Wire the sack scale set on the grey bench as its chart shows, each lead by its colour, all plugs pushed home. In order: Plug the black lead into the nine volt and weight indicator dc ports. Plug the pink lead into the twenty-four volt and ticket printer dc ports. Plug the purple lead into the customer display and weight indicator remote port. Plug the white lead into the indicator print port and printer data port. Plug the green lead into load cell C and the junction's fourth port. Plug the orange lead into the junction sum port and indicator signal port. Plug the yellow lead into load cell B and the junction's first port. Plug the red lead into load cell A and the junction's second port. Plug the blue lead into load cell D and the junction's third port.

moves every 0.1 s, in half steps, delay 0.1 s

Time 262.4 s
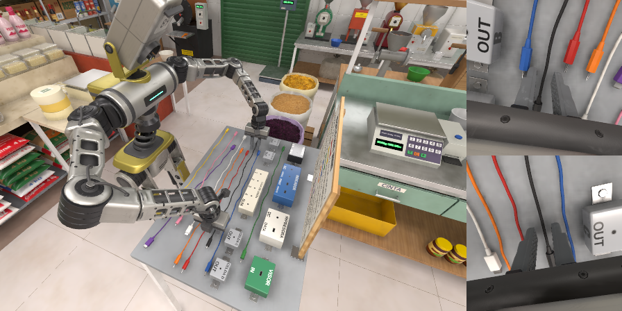C543 R484682348506599509593498462021e424591316 L529682459495599487407500537021e501606528

R494462485470500514500 L507462516532500487503e519476474
R491472477453500521500e552470528 L511474527548500480500
R489484473442500525500e572490542 L513484534561500478503
R487492468436500527500e578500553 L514490536568500476500
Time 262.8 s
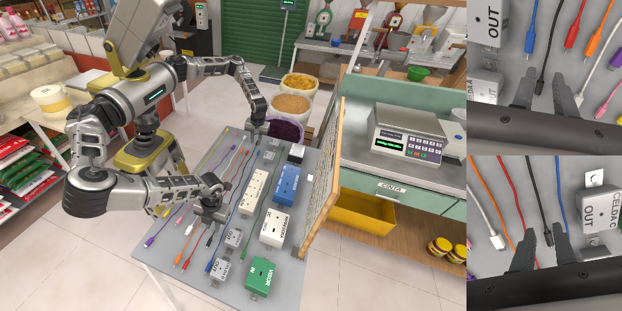C543 R483674344494598482593499463024e434585322 L531674464506599515407500537026e506601519

R490492468437500525500e574516555 L516490534567500473500
R492488472441500523500e564526551 L513490532563500475500
R491490479452502520503e554520548 L509490523551500480500
R493494486467500514500 L504494517534500487500e513494451
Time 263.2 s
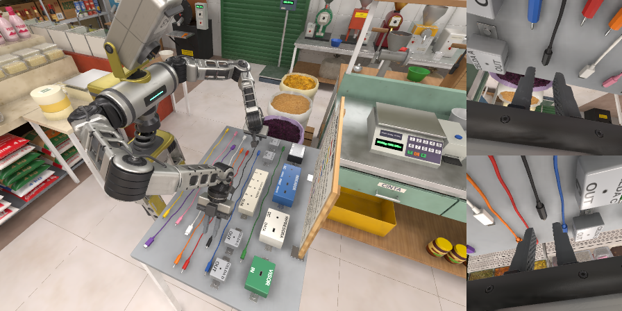C543 R480671338477579442593500463024e448588333 L534671470523579557407500537026e511602504

R495498493482500509500 L504498511519500493500e509486471
R498498499492500504500
R500500500
hold
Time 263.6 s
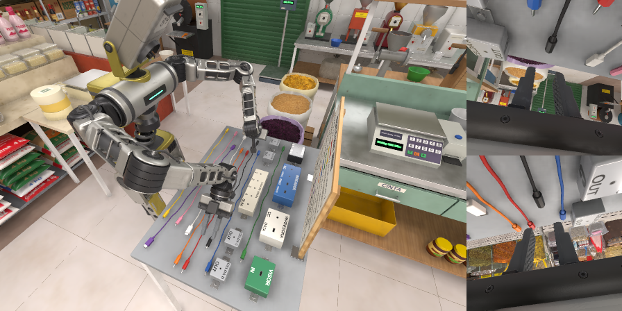C543 R480671337473570433593500463027e451589336 L535671472527570567407500537026e513601500

hold
hold
hold
R500506500 L499506502
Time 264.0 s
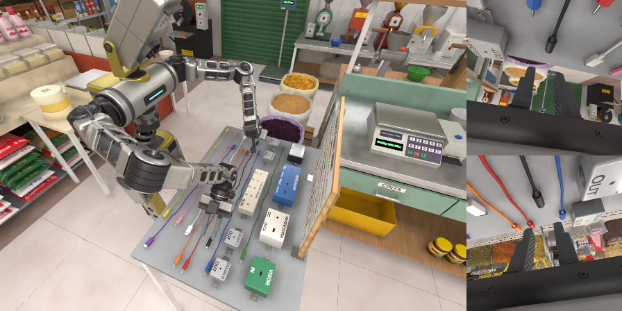C543 R480671337473569433593500463027e451589336 L535671472527570567407500537026e512601500

R498514499 L499514502
R498526499 L499526502500498500500
R498536499 L499536502
R500538500 L500538503
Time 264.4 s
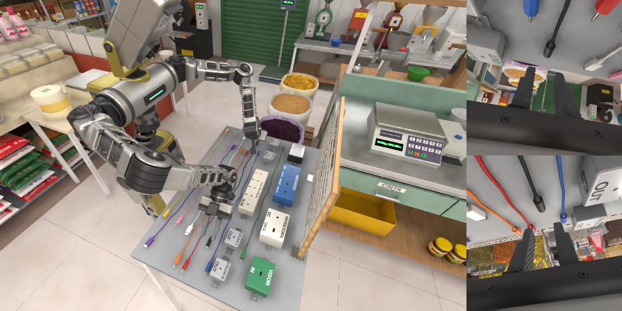C543 R479675337473570433593500463027e452593336 L534675473526570567407500536026e512604499

R500534500 L499534502
R500526500 L500524500
R500516500 L500516500
R500506500 L500508500
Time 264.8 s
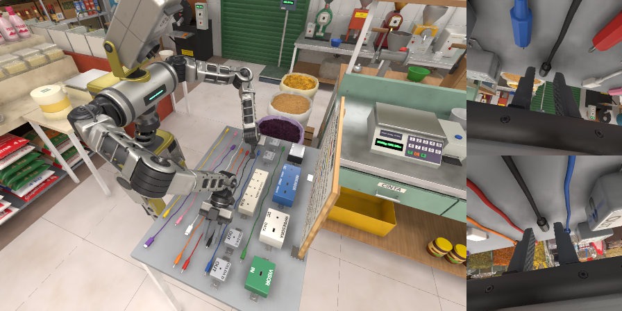C543 R479681336473569433593500463027e452597338 L534681473526570567407500536026e512607498

hold
hold
R500500500500500500473 L500500500500500500475
hold
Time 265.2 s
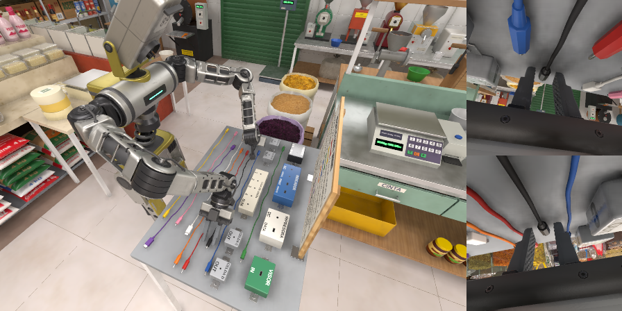C543 R479682336473570433593500463027e452597338 L534682473526570567407500536026e512607498

hold
hold
hold
hold
R504486498500506500500 L505484497500494500500
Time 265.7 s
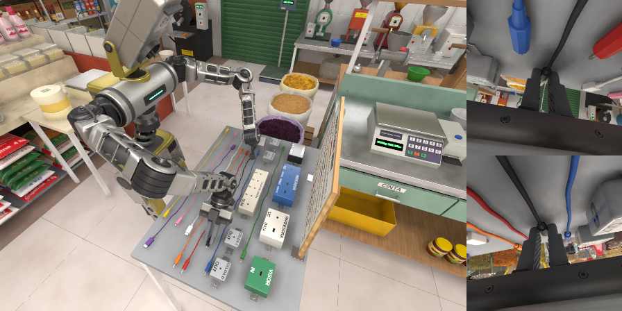C543 R479682337473570433593500463011e452597338 L534682473526570567407500536011e512607498

R510468498500516500500 L511466496500488500500
R521444500500530497500 L519444493498476499500e506466492
R530426507501540493500 L525428495495466496500e509446489
R537420524500548487500 L530422499491458492500e508436494
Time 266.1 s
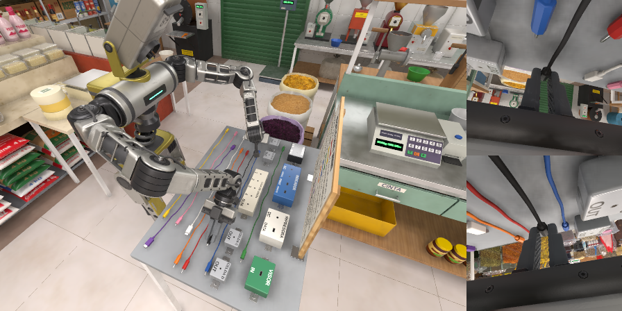C543 R483673336464570438586499448011e453592338 L537673472518570569403501524011e513600496

R541422538501552483500 L529424503488452487500e504438501
R544428550500552479500 L529426506484448484500e499444507
R544432556499552476500 L529430509483448483500e497454516
R545436559499552476500 L529436509484448481500e494466519
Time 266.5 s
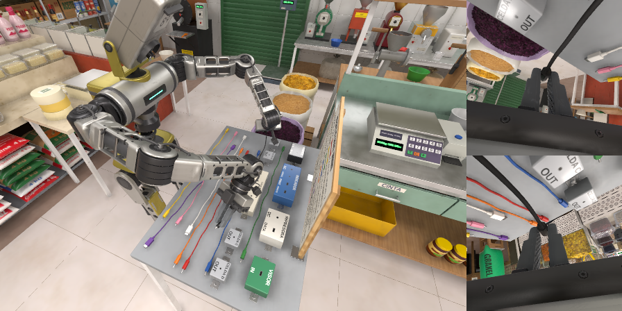C543 R492657345454576455559489420011e457587343 L544657472500576564401511487011e513588498

R546436557501550474500e517464535 L529438509484450481500e494464519
R547438556499546470500e513452532 L530438507478454479500e491460523
R550442555500540463500e503452521 L532442509474460475500
R552450557502532457500 L533450507469468471500
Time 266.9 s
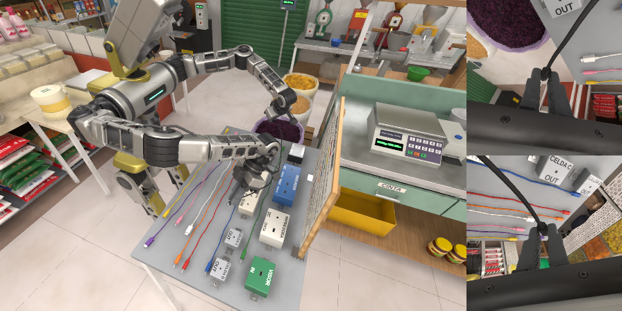C543 R501645356455584469528481406011e459581349 L549645474491584553413519455011e512582501

R553454555500526453500 L537454505466474466500
R554456554499524449500 L539454504464478462500
R554456554500522445500 L539456504464478462500
R554454554500520445500 L539456504463480461500
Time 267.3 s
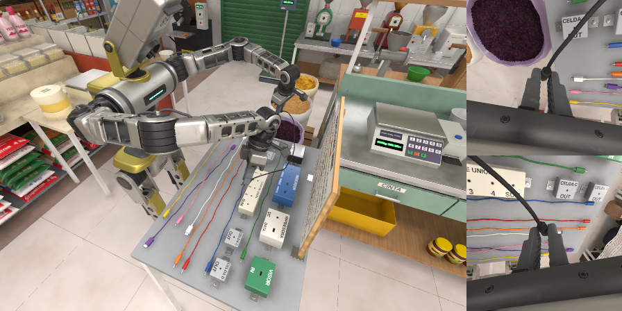C543 R514633369485596476496475403011e457571350 L558633475507596526432524430011e506578517

R557454553501518446500 L539456504463480461500
R560462556501514449500 L538460501464482462500
R564472557501510449500 L541470492466482463500
R573492562505498454500 L541492477467484467500
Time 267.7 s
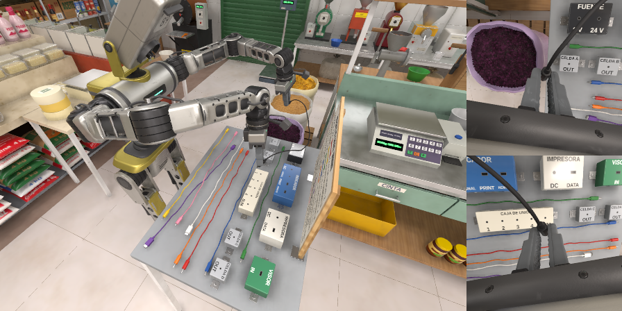C543 R525625379516596476477480405011e457566351 L565625476529595505448520417011e501579527

R582514570508486460500 L539516463472486471500
R592538578510474464500e530538536 L538536449475488474500
R598550583510466467500e532548543 L539548441477490475500
R596556581509464468500 L538554440478490476500
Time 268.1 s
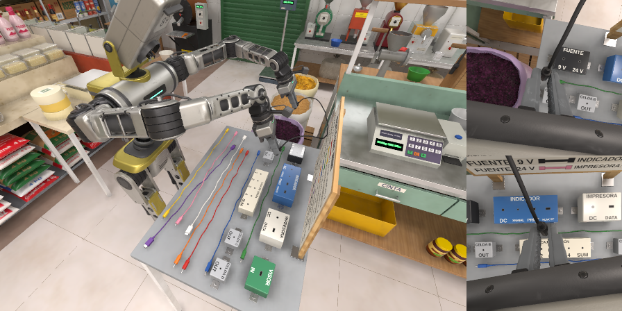C543 R542627394546587483480492402011e461570358 L574627468550586489462511408011e500582529

R592558578507466470500 L535558443480492478500
R573562562506470474500 L527564452483494483500
R553568545506478481500 L518572466488496487500
R532578524503488490500 L511580481494496492500e510528479
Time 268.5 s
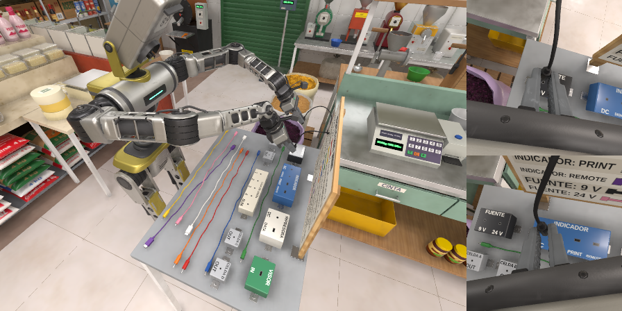C543 R561639410566575502504499400011e467584368 L581639456563575481469502405011e504589525

R514584509501494496500e505550525 L504586493497498497500e509512489
R503580500 L501582498498500499500
R500570500498500499500 L500574500e503538490
R499554502 L498558499
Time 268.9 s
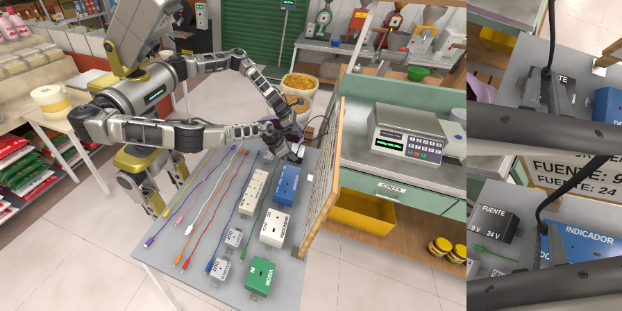C543 R565657414569572507510501400011e469598374 L583659454566572479470500405011e506596520

R500532497 L500534500
R500512497 L499514502
R498506499
hold
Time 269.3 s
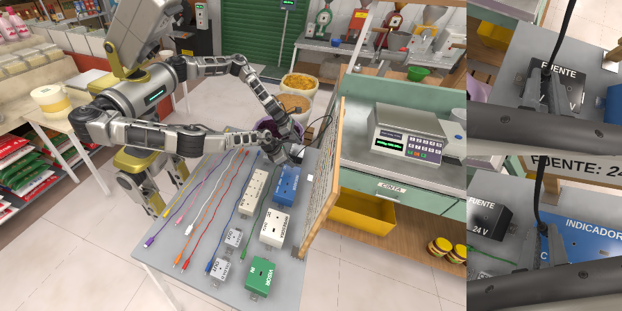C543 R565663414569572507509500400011e469601375 L582665454567572479470500405011e506599519

L500500500
hold
R500502500 L500502500
R500506500 L500506500
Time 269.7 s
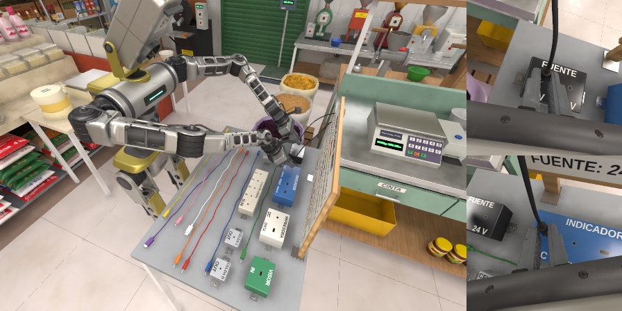C543 R565664414569572507509500400011e469601375 L582665454566572479470500405011e506599519

R499510502 L500508500
R500510500 L501508498
R500510500 L501510498
R500512500 L500512500
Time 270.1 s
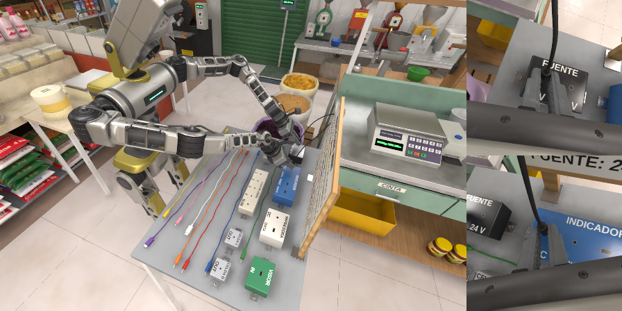C543 R565665414569572507509500400011e468602376 L583667454566572479470500405011e507600519

R500514500 L500514500
R500516500 L500516500
R500514500 L500516500
R500512500
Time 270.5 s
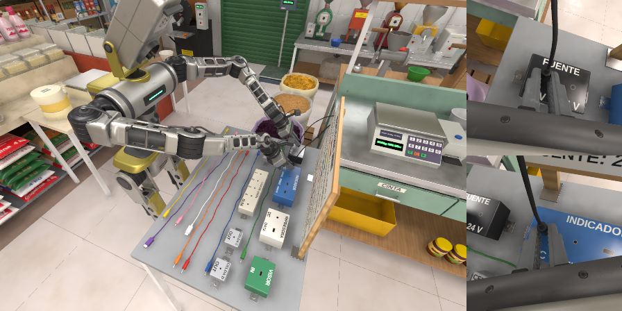C543 R565667414570571507509500400011e468604376 L582669454567571479470500405011e507601518

hold
hold
R500516500 L500518500
R500522500 L500524500
R500528500 L500530500
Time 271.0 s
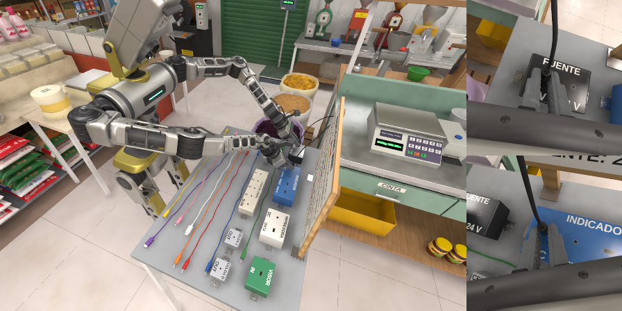C543 R565668414570571507509500400011e468604377 L582669454568571479470500405011e506602518

R500532500 L500534500
R500530500
L500526500
hold
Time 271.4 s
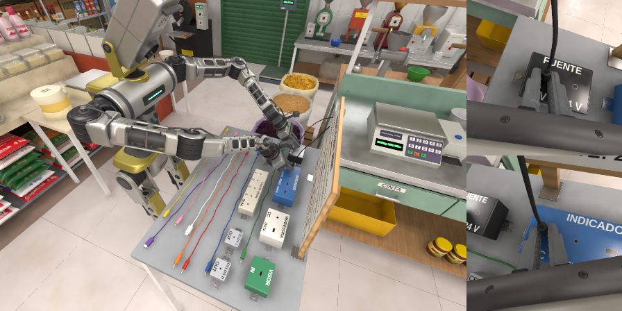C543 R565669414571570507510500400011e468606377 L582670454568570479470500405011e507603518

hold
R498514499 L500516500
R498506499500500506515 L500508500500500506516
L500506500
R500500500
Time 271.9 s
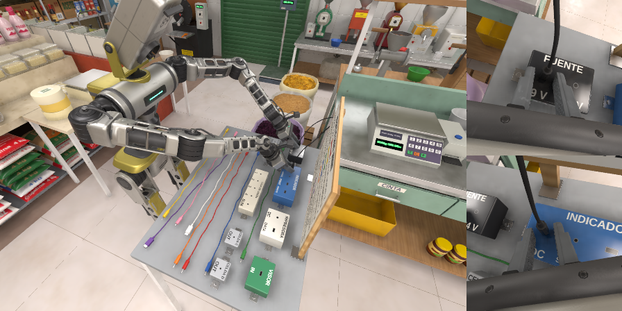C543 R565670414570571507510500400026e468605376 L582671454567571479470500405027e506603518

hold
R497498500 L499498502
R491488498e502480488 L492488504
R481476497 L482476506501500498500
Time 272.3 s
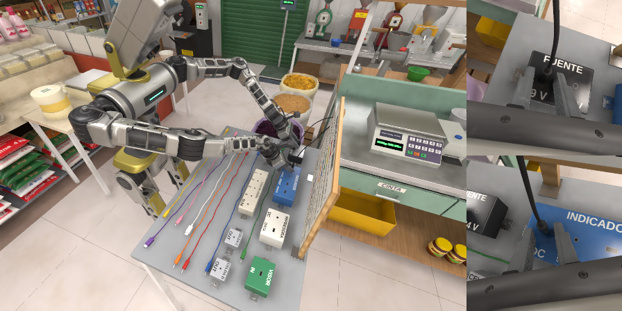C543 R565670414569572507510500400026e468605376 L582671454567572479470500405027e507602518

R463458495497498500500 L465458510503502500500
R444450486495496503500 L449448517507506501500
R423454474490492512500 L437454522516514506500
R403470465483486523500e479430432 L427470527527522512500e479464537
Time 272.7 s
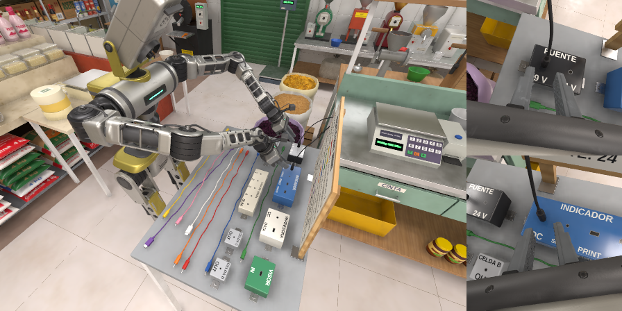C543 R555661412568573506512498401026e467595367 L574661457566572480467504406027e503598525

R389492451477480533500e475434440 L422490533540532518500
R379510442471476544500e473446448 L418504538550540524500
R374518435467474548500e474458457 L417512540555544528500
R372516434467474548500e476464464 L417514542555544528500
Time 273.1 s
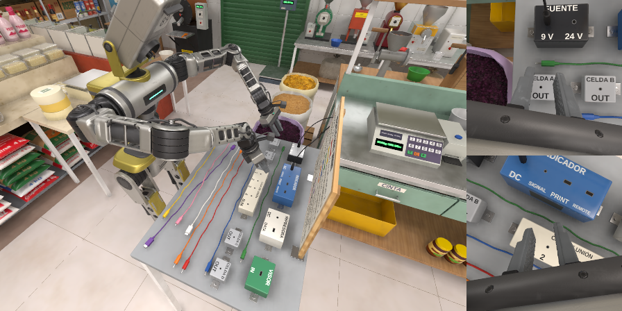C543 R528660399543590499531484406026e461580351 L555660465549587492440527425027e499590532

R372516434469474549500e478470471 L417514545555544528500
R372516434467472551500e481476476 L418514544556544527500
R371518433466472550500e484482481 L418516544556544527500
R372518431467474548500e489486488 L420518545556542527500
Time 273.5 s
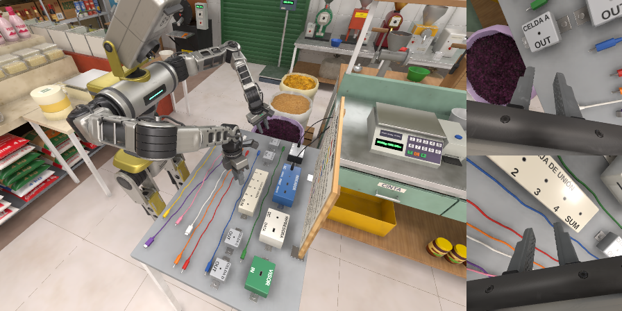C543 R504662387515598484553479418026e457575346 L539662474534593513417536457027e499588532

R372520431467474548500e492490494 L420520545556542529500
R374520430466474550500 L422520546556544529500
R374522430466474550500e499524489 L423522545556544527500
R377520432469474549500e497546479 L424522543555542525500
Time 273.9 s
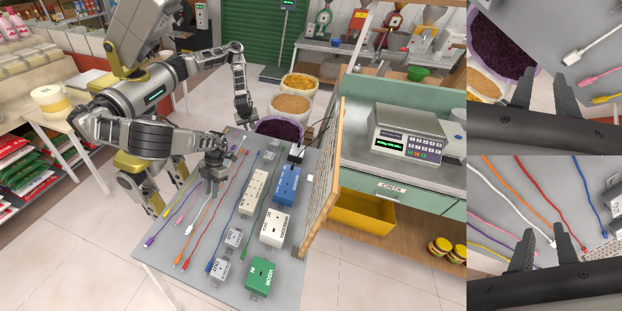C543 R477667373487591461574483435026e455573344 L522666484525588541404527500027e502587527

R387516436470476545500e497552479 L431518538552540525500
R402512443472478539500 L439514535546534523500
R427510459480484530500 L457510526533524517500
R453506476486490520500 L473506516521516510500
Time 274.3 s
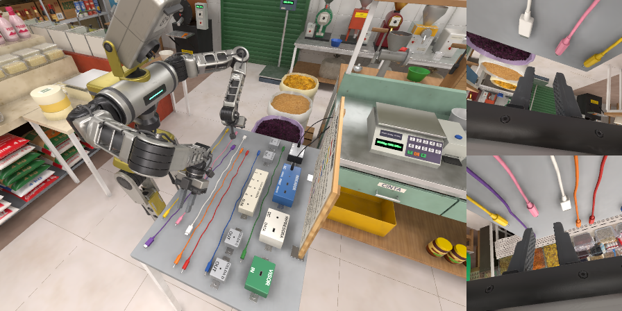C543 R452670359469573439588498452026e454583341 L508670492527572564406503535027e509591515

R478502489 L486504507509508505500
R493502496497498503500 L495502503
hold
hold
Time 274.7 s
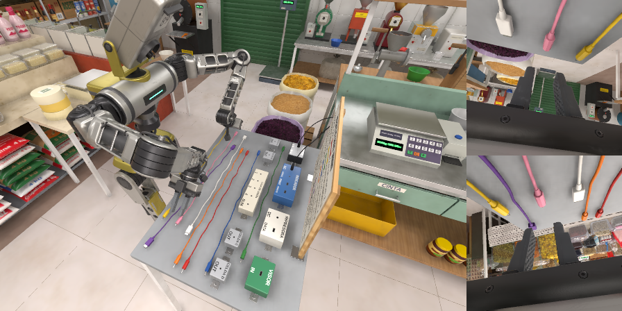C543 R449671358467569436589500454026e455584341 L506671493527570566408500538027e509592514

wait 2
R501506498 L501506498
R501516498 L501516498
R501528498e500528494 L501528496500498500500
R501536498e496542489 L501536496
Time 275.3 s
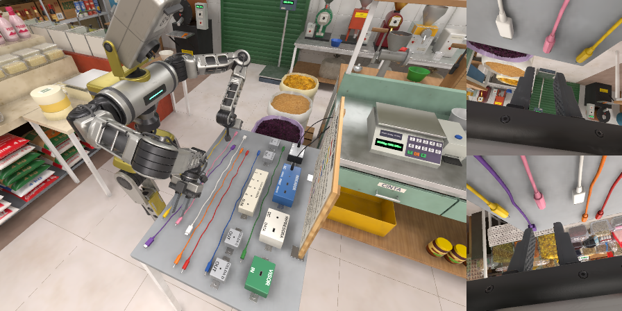C543 R450673358467569436589500454026e455587341 L506673493527570566408500538027e510594512

R501538498 L501538496
R501536498 L498534499
R500526500 L498526499500500500500
R500516500 L500516500
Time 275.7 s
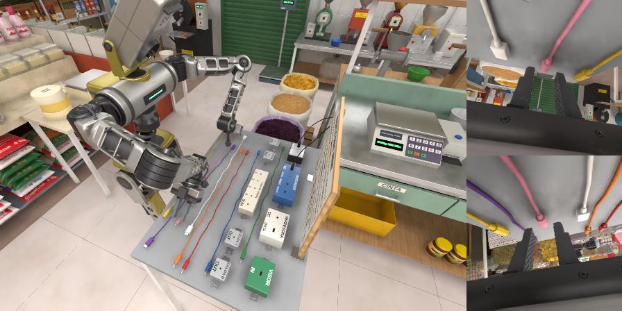C543 R450680357467569436589500454026e455593341 L506680492527570567407500537027e510597510

R500508500 L500508500
hold
hold
R500500500502500501473 L500500500500500500473
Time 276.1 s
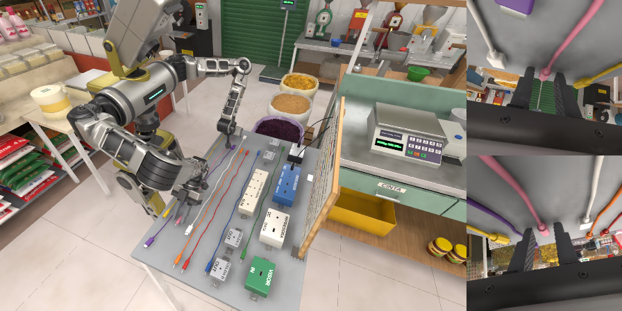C543 R450682357467569436589500454026e455595341 L506682492527570567407500537027e510599509

hold
hold
hold
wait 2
R508486496500504500500 L508486496500494500500
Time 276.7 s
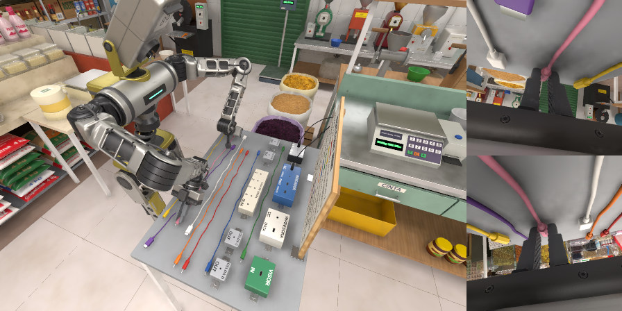C543 R450682357467570436589501454011e455595341 L506682492527570567407500537012e510599509

R519472493498508499500 L521472491500488500500
R534452487500516497500 L534452484498480499500
R547434488501524496500 L544434479497470497500
R556424490501534490500e489472491 L547424472494462492500e500456503
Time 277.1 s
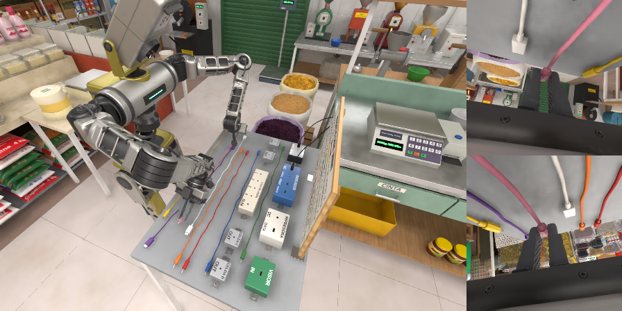C543 R455674356462570440584499446011e454590339 L511674490519570569404501526012e510595510

R559426495499540486500e485456487 L548424468491456489500
R558430499500546479500e488454495 L545430465488452487500
R559432508499550476500e488462495 L541434464484448484500
R558434509499552476500e491468498 L539434463484448481500
